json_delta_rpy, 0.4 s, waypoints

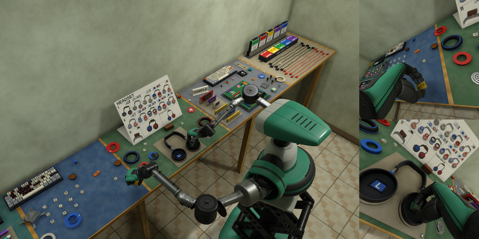R 551 -26 27, 1 -2 -100, 96 -27 2, 12, tips 14 29 125, 24 56 125, 7 57 125, -10 42 60, -22 40 55. L 635 424 98, 1 -1 -100, -99 -17 0, 19, tips 15 -29 124, 24 -63 126, 6 -63 125, -10 -41 61, -21 -40 55. Base. Camera -40 1058 1426, 38 -61 -70, -85 -53 0

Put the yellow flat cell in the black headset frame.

{"right": {"position": {"x": 0.0, "y": 0.0, "z": 0.4}, "grip": 0.10, "thumb": {"thumb_x": 1.0, "thumb_y": 0.0, "thumb_z": 0.0}, "index": {"index_x": 0.0, "index_y": -1.0, "index_z": 0.0}, "middle": {"middle_x": 0.0, "middle_y": -1.0, "middle_z": 0.0}, "ring": {"ring_x": 0.0, "ring_y": 0.1, "ring_z": -0.2}, "little": {"little_x": 0.5, "little_y": 0.2, "little_z": 0.8}}, "left": {"position": {"x": -0.1, "y": -0.2, "z": 0.2}, "grip": 0.04, "thumb": {"thumb_x": -0.7, "thumb_y": -5.0, "thumb_z": -1.0}, "index": {"index_x": -0.4, "index_y": 3.0, "index_z": -0.8}, "middle": {"middle_x": -0.1, "middle_y": 2.1, "middle_z": -0.7}, "ring": {"ring_x": -0.1, "ring_y": -0.1, "ring_z": -0.3}, "little": {"little_x": 0.3, "little_y": 0.0, "little_z": 0.0}}}
